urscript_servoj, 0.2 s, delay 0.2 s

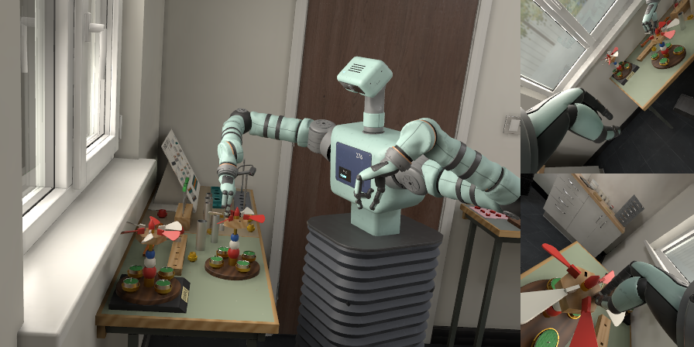R joints 85 65 -81 113 94 -39 17, 487 -84 180, 6 11 -99, 47 87 13, 0, tips 13 31 104, 14 44 106, 6 37 53. L joints -24 87 61 126 133 -93 33, 340 379 342, 1 0 -100, -90 43 -1, 7, tips 13 -25 105, 13 -54 106, 5 -37 62. Torso joints 240. Base. Camera 1144 1347 689, -46 -86 -23, -89 45 9
servoj([1.4815, 1.1414, -1.4156, 1.9680, 1.6422, -0.6728, 0.2946]) # right
rq_move(255) # right
set_thumb([0.013, 0.031, 0.104]) # right
set_index([0.014, 0.044, 0.106]) # right
set_middle([0.006, 0.037, 0.053]) # right
servoj([-0.4156, 1.5173, 1.0626, 2.1907, 2.3181, -1.6213, 0.5774]) # left
rq_move(232) # left
set_thumb([0.013, -0.025, 0.105]) # left
set_index([0.013, -0.054, 0.106]) # left
set_middle([0.005, -0.037, 0.062]) # left
set_torso([0.240])
set_base([0.000, 0.000, 0.0000])

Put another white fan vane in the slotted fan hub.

servoj([1.4681, 1.1600, -1.4045, 2.1013, 1.2392, -0.8212, 0.9541]) # right
set_thumb([0.016, 0.043, 0.099]) # right
set_index([0.016, 0.030, 0.100]) # right
rq_move(233) # left
set_index([0.012, -0.054, 0.106]) # left
set_base([0.000, 0.000, 0.0002])
